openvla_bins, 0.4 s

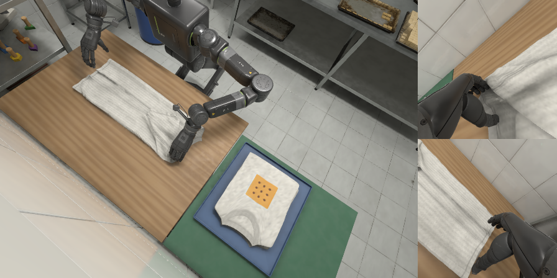R -544 -407 1042, -12 41 90, -39 82 -42, 96, tips 15 -12 123, 21 106 124, 4 106 125, -13 106 122, -27 101 104. L -141 49 984, -13 44 89, 57 -70 43, 65, tips 15 -7 125, 21 -87 125, 4 -87 125, -12 -88 121, -27 -90 109. Base. Camera 945, 11 -41 -91

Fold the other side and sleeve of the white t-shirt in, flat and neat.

128 128 128 128 128 128 255 128 128 128 128 128 128 128 128 128 128 128 128 128 128 128 128 128 128 128 128 128 149 128 122 128 128 132 128 128 130 128 128 132 128 128 133 127 128 128 128
